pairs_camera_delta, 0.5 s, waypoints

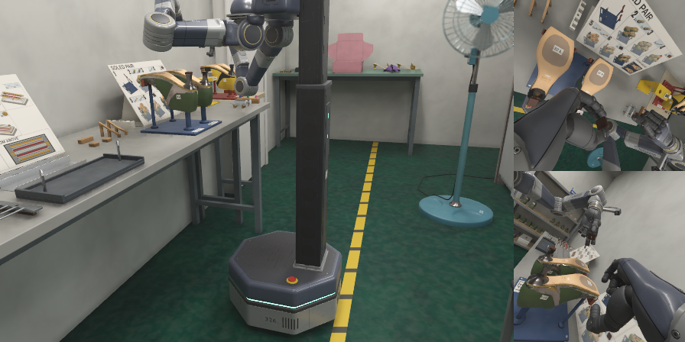R -246 -544 1765, -34 92 -17, -51 -34 -79, 27, tips 16 17 107, 16 76 107, 6 44 74, -10 40 66, -21 39 60. L -285 -562 1585, 50 -3 87, 44 -85 -28, 18, tips 14 -30 124, 23 -63 126, 6 -63 125, -10 -42 56, -22 -41 51. Base. Camera 1203, -3 -95 -32

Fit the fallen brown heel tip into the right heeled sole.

R: position x=+4 y=+4 z=+33 rotation rx=+20.0 ry=-5.5 rz=+2.6 grip=+1 thumb thumb_x=+0 thumb_y=+0 thumb_z=+0 index index_x=+0 index_y=+0 index_z=+0 middle middle_x=+0 middle_y=+0 middle_z=+0 ring ring_x=+0 ring_y=+0 ring_z=+0 little little_x=+0 little_y=+0 little_z=+0 | L: position x=+0 y=+0 z=+0 grip=-15 thumb thumb_x=+2 thumb_y=-17 thumb_z=-5 index index_x=-1 index_y=+9 index_z=-3 middle middle_x=-1 middle_y=+8 middle_z=-3 ring ring_x=+0 ring_y=+0 ring_z=+1 little little_x=+1 little_y=+1 little_z=+1 | base forward=+0 left=+0 turn_left=+0.0
